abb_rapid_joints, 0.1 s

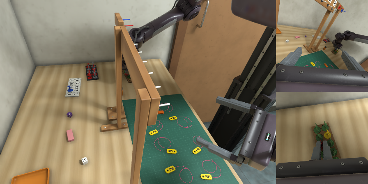R joints -24 33 5 93 -37 -89 -25, 239 -488 36, -29 -53 -80, -91 42 5, 6. L joints -17 59 -30 117 -20 26 -132, 337 65 238, 30 -94 -16, -85 -34 40, 110. Torso joints 873. Base. Camera 650 179 540, -46 -62 -64, -83 55 6
T_ROB_R: MoveAbsJ [-24.2,32.5,5.1,92.7,-37.4,-88.9,-25.5], vmax, fine, tool0;
T_ROB_R: g_MoveTo 5.8;
T_ROB_L: MoveAbsJ [-16.9,59.2,-29.7,116.8,-19.9,26.0,-131.6], vmax, fine, tool0;
T_ROB_L: g_MoveTo 110.0;
Set_torso [873.1];
Set_base [0.0,0.0,0.0];

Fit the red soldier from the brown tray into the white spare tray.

T_ROB_R: MoveAbsJ [-25.3,30.6,8.7,95.8,-39.0,-91.4,-27.0], vmax, fine, tool0;
T_ROB_R: g_MoveTo 4.9;
